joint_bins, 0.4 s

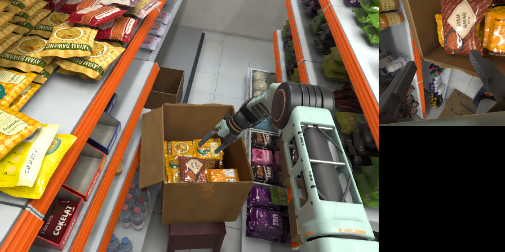R joints 84 77 2 62 40 57 -40, 241 -629 702, 54 19 -82, -77 -27 -57, 80. Torso joints 131. Camera 279 101 1543, 5 -70 -71, -98 -16 9

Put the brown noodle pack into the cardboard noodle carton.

done
